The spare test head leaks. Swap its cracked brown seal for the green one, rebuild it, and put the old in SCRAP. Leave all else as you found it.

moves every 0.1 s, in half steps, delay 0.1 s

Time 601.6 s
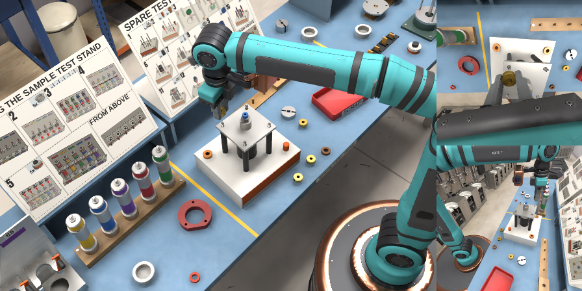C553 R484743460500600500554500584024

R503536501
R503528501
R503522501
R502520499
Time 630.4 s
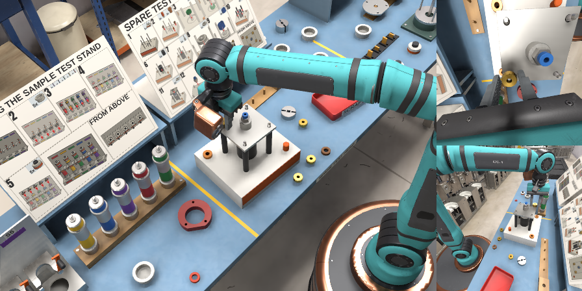C553 R484754460500600500584501446033

R502498499500418500500
R502498500500454500500
hold
hold
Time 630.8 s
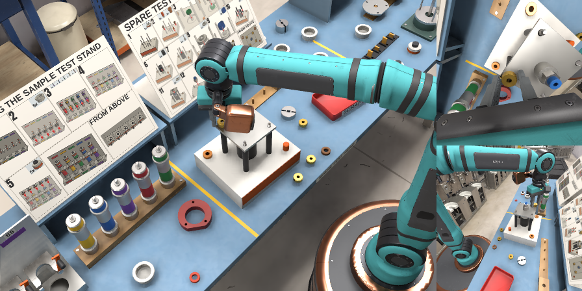C553 R484754460499600500600501498033

R502498500500500500467
hold
hold
R502498500500500500500
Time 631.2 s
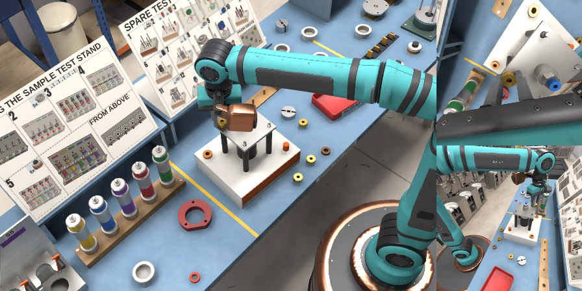C553 R484754460500600500600500501024

R502498500500508500500
R502498500500544500500
R502498500500586500500
R502498500500620500500
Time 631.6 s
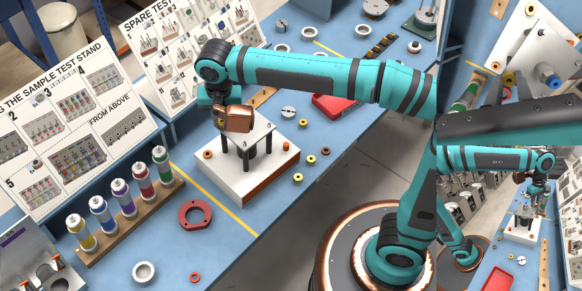C553 R484754460500600500599500490024

R502498500500636500500
R502498499500640500500
R502498499500642500500
R501498499499642501500
